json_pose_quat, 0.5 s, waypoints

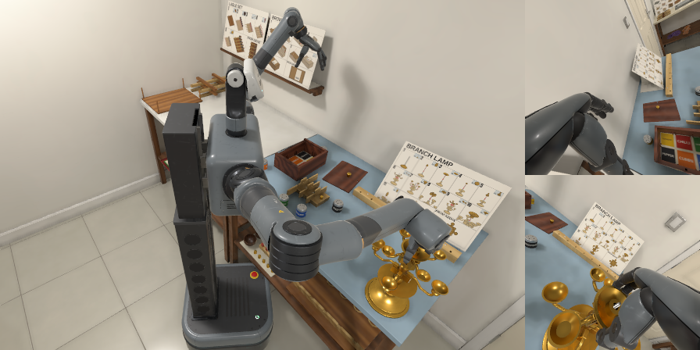R 563 -323 262, 0 2 -100, 83 56 1, 59, tips 17 9 123, 27 88 124, 6 81 124, -13 42 57. L 399 548 496, 1 0 -100, -98 20 -1, 96, tips 17 13 122, 29 -106 123, 6 -107 125, -18 -107 121. Base. Camera 40 -809 966, 10 77 -63, 100 -9 5
{"right": {"position": [0.563, -0.323, 0.262], "rotation": [0.004, -0.469, -0.883, -0.009], "gripper": 0.059, "thumb": [0.017, 0.009, 0.123], "index": [0.027, 0.088, 0.124], "middle": [0.006, 0.081, 0.124], "ring": [-0.013, 0.042, 0.057]}, "left": {"position": [0.399, 0.548, 0.496], "rotation": [0.001, -0.633, 0.774, -0.002], "gripper": 0.096, "thumb": [0.017, 0.013, 0.122], "index": [0.029, -0.106, 0.123], "middle": [0.006, -0.107, 0.125], "ring": [-0.018, -0.107, 0.121]}, "base": [0.000, 0.000, 0.000]}

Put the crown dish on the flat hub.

{"right": {"position": [0.563, -0.323, 0.260], "rotation": [-0.001, -0.469, -0.883, -0.001], "gripper": 0.084, "thumb": [0.017, -0.005, 0.123], "index": [0.029, 0.102, 0.124], "middle": [0.006, 0.096, 0.124], "ring": [-0.014, 0.041, 0.062]}, "left": {"position": [0.400, 0.548, 0.496], "rotation": [0.002, -0.633, 0.774, -0.004]}}
